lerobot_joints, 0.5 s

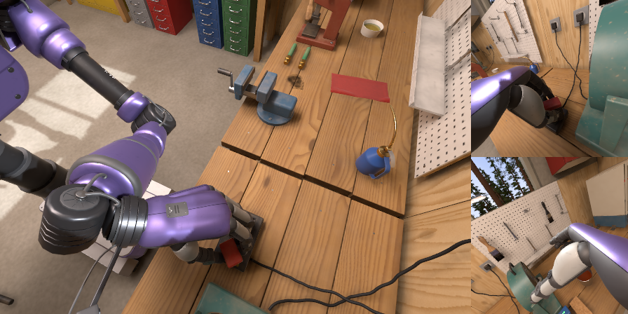R joints 70 40 -40 134 23 -105 125, 788 -255 412, 73 50 -47, 59 -81 6, 168, tips 26 -19 216, 37 182 218, 7 183 219, -22 184 213, -49 181 180. L joints 54 0 -46 98 -18 -113 86, 872 66 108, 42 -9 -90, -62 -76 -21, 35, tips 26 -51 217, 37 -112 219, 7 -111 219, -22 -106 213, -49 -110 191. Torso joints 405. Camera 903 43 681, -20 42 -89, 91 42 -1
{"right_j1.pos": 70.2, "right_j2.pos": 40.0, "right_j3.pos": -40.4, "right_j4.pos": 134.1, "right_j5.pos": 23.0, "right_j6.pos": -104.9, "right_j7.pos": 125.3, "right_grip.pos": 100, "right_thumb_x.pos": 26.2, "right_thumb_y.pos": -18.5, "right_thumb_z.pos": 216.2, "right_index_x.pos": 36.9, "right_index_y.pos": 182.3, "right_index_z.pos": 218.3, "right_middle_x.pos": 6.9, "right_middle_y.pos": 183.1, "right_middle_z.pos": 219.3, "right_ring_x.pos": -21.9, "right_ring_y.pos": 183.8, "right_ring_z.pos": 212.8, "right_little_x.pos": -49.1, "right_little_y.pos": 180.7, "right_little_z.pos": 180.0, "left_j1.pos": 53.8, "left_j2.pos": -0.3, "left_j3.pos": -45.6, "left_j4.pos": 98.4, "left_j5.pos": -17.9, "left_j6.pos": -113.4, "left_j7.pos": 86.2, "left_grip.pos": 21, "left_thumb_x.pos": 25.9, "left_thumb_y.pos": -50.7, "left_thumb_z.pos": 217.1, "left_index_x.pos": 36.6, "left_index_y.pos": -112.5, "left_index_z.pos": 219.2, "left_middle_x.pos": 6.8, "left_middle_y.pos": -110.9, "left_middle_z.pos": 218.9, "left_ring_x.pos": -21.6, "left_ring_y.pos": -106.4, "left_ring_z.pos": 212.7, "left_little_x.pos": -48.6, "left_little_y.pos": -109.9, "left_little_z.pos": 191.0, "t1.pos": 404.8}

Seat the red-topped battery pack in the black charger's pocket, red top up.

{"right_j1.pos": 70.3, "right_j2.pos": 39.9, "right_j3.pos": -40.4, "right_j4.pos": 134.1, "right_j5.pos": 22.9, "right_j6.pos": -105.0, "right_j7.pos": 125.3, "right_grip.pos": 100, "right_thumb_x.pos": 26.1, "right_thumb_y.pos": -18.5, "right_thumb_z.pos": 216.2, "right_index_x.pos": 36.9, "right_index_y.pos": 182.3, "right_index_z.pos": 218.3, "right_middle_x.pos": 6.9, "right_middle_y.pos": 183.1, "right_middle_z.pos": 219.3, "right_ring_x.pos": -22.0, "right_ring_y.pos": 183.8, "right_ring_z.pos": 212.8, "right_little_x.pos": -49.1, "right_little_y.pos": 180.7, "right_little_z.pos": 180.1, "left_j1.pos": 56.1, "left_j2.pos": 1.1, "left_j3.pos": -43.0, "left_j4.pos": 101.8, "left_j5.pos": -13.3, "left_j6.pos": -113.0, "left_j7.pos": 80.6, "left_grip.pos": 12, "left_thumb_x.pos": 29.0, "left_thumb_y.pos": -76.5, "left_thumb_z.pos": 209.9, "left_index_x.pos": 35.9, "left_index_y.pos": -97.4, "left_index_z.pos": 215.1, "left_middle_x.pos": 7.2, "left_middle_y.pos": -103.7, "left_middle_z.pos": 216.0, "left_ring_x.pos": -21.6, "left_ring_y.pos": -106.3, "left_ring_z.pos": 212.7, "left_little_x.pos": -48.5, "left_little_y.pos": -109.8, "left_little_z.pos": 191.0, "t1.pos": 404.8}
